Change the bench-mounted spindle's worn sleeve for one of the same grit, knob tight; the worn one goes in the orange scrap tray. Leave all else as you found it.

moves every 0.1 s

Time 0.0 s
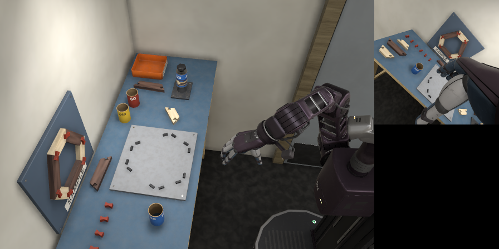C550 R535696379500600500400500505081t513490603i518589604m503590605r489590602l476588586e604679422

R500500499
hold
Ri501500500r500491501l500498501
R501500500m501500500r500464495l502480506
Ri502500500m502500500r502447472l505455497
Rr502458456l506449473
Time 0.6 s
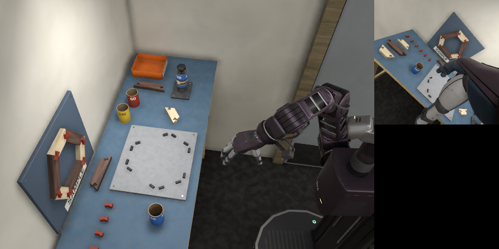C550 R535696379500600500400500505081t513490603i519589604m504590605r490551595l479564591e604679422

Rr502482464l503470461
Rl501491470
Rl500500489
Rr500501496l501500496
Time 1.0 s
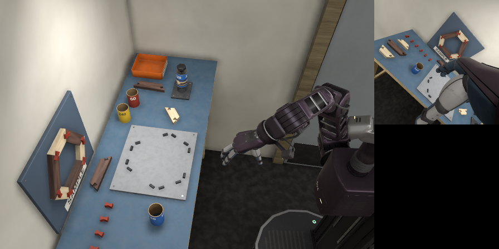C550 R535696379500600500400500505081t513489603i520589604m505590605r491533559l482532553e604679422

R500498499
R500494499r500500498e500495500
R500489499e500488500
R501484499e501482501
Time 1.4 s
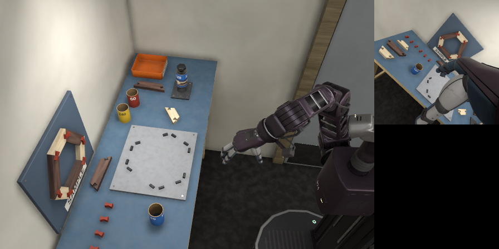C550 R535694379500600500400500505081t513489603i520589604m505590605r492534556l482532551e604676421

R501480499e500480500
R500475500e499480498
R500474500e501480494
R500477499e502480496
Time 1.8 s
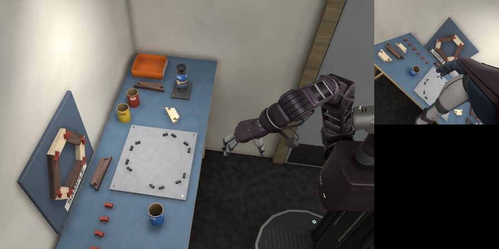C550 R535684379500600500400500505081t513489603i520589604m505590605r492533556l482532551e604668420

R501479499e501479499
R501480499e500479500
R500480499e499479502
R500478499e500479499
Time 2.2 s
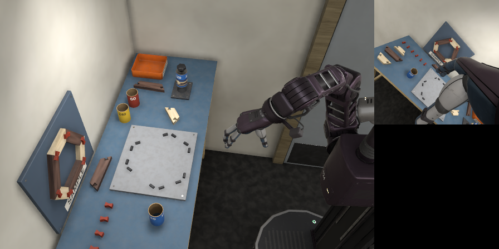C550 R535674379500600500400500505081t513489603i520589604m505590605r492533556l482532551e604659420

R500479500e500479501
R501479499e500479500
R501479499e500479500
R500479499e500479500
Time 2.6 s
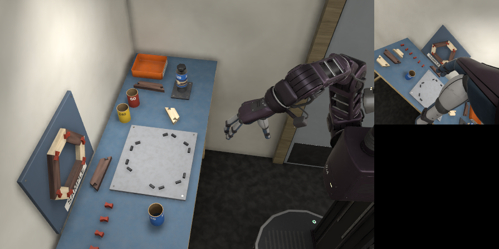C550 R535665379500600500400500505081t513489603i520589604m505590605r492533556l482532551e604649420

R500480499e499479501
R500480499e500480500
R501478500e501479499
R501479500e500479501
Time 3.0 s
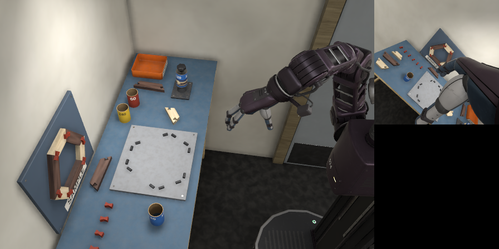C550 R535656379500600500400500505081t513489603i520589604m505590605r492533556l482532551e604640420

R501480499e500479501
R500480499e499479501
R500483499e499479504
R500488499e500481505
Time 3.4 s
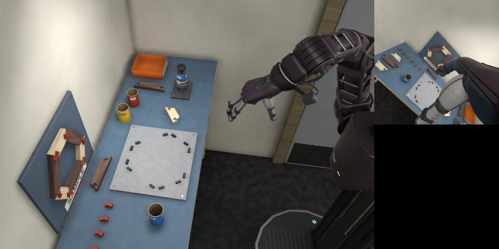C550 R535648379500600500400500505081t513489603i520589604m505590605r492533556l482532551e604631421

R500493500e501489503
R501497500
hold
hold
hold
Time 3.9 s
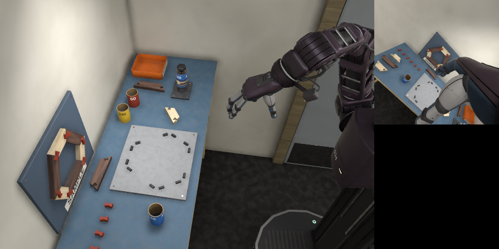C550 R535646379500600500400500505081t513489603i520589604m505590605r492533556l482532551e604628422

hold
B502498500
B507492502
B515484504
